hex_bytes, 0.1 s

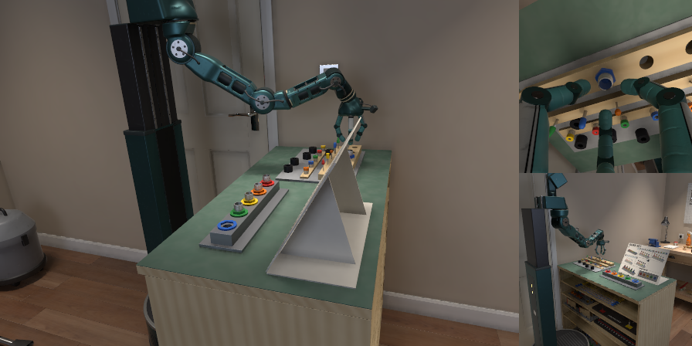R 325 358 1344, 0 100 0, -95 0 -32, 43, tips 0 -30 152, 26 15 153, -26 15 152. Base. Camera 1332, -2 33 94, 100 7 0

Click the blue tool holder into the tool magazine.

801800882800800800C048008298017C27D97F38327E2801800800800
